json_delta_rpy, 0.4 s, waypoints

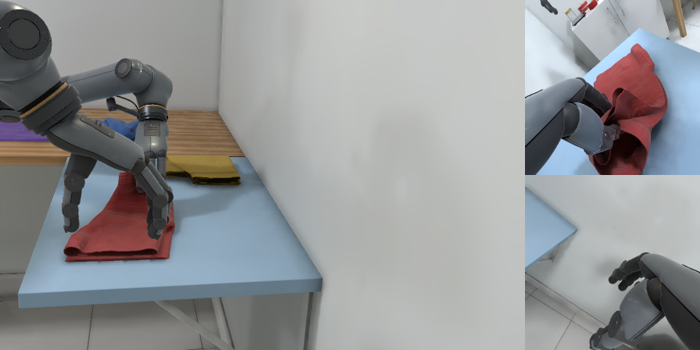R 519 -319 203, 0 -1 -100, 100 0 0, 78, tips 17 0 124, 28 94 125, 6 94 125, -17 94 121. L 567 179 61, 0 -1 -100, 2 100 -1, 0, tips 18 -46 120, 25 -62 124, 6 -61 124, -13 -57 121. Base. Camera 542 -950 478, 23 92 -32, 97 -22 7

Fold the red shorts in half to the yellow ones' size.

{"right": {"position": {"x": -0.2, "y": -0.3, "z": 0.0}, "rotation": {"roll": 0.0, "pitch": 0.6, "yaw": -0.1}, "thumb": {"thumb_x": 0.1, "thumb_y": 0.0, "thumb_z": 0.0}, "index": {"index_x": -0.3, "index_y": 0.2, "index_z": 0.0}, "ring": {"ring_x": 0.2, "ring_y": 0.3, "ring_z": 0.0}}, "left": {"position": {"x": -1.4, "y": -32.4, "z": 31.4}, "rotation": {"roll": 3.8, "pitch": 0.1, "yaw": 0.0}, "thumb": {"thumb_x": 4.0, "thumb_y": -24.1, "thumb_z": -13.5}, "index": {"index_x": -2.0, "index_y": 19.2, "index_z": -7.7}, "middle": {"middle_x": 0.0, "middle_y": 10.5, "middle_z": -4.5}, "ring": {"ring_x": -0.2, "ring_y": -0.8, "ring_z": -0.1}}, "base": {"forward": -0.1, "left": 0.0, "turn_left": 0.0}}
